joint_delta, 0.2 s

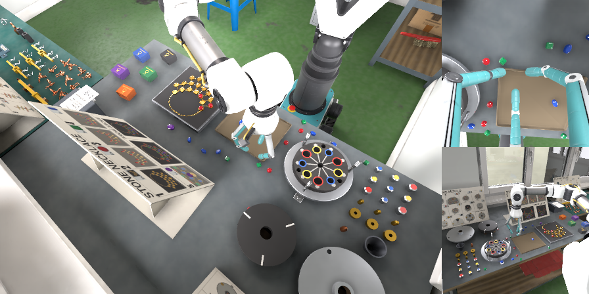R joints 109 29 -95 87 -85 89 0, 597 -44 54, -1 -1 -100, -53 -85 1, 40, tips 0 -26 199, 23 14 199, -23 13 199. Torso joints 187. Base. Camera 898 60 668, -37 -29 -88, -51 86 -7

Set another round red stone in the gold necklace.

R483425503426490487417501t500500500i500500500m500500500 B500500500
